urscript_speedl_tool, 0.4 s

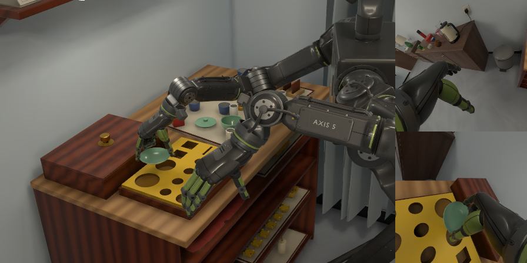R -180 852 1401, 0 100 0, -99 0 -15, 63, tips 15 -7 125, 15 96 126, 6 45 63, -10 42 56, -22 42 51. L 1 653 892, 0 100 0, 98 0 21, 96, tips 15 12 123, 21 -106 124, 4 -106 125, -13 -107 122, -28 -104 102. Base. Camera 1750, -3 49 87, 100 6 0

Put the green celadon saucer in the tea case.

speedl(in_tool([0.088, 0.058, 0.063, 0.00, -0.01, 0.01]), a=5) # right
rq_move(130) # right
set_thumb([0.000, 0.000, 0.000]) # right
set_index([0.000, 0.000, 0.000]) # right
set_middle([0.000, 0.000, 0.000]) # right
set_ring([0.000, 0.000, 0.000]) # right
set_little([0.000, 0.000, 0.000]) # right
speedl(in_tool([-0.001, -0.001, 0.000, 0.00, 0.00, 0.00]), a=5) # left
rq_move(0) # left
set_thumb([0.000, 0.000, 0.000]) # left
set_index([0.000, 0.000, 0.000]) # left
set_middle([0.000, 0.000, 0.000]) # left
set_ring([0.000, 0.000, 0.000]) # left
set_little([0.000, 0.000, 0.000]) # left
set_base([0.000, 0.000, 0.000])
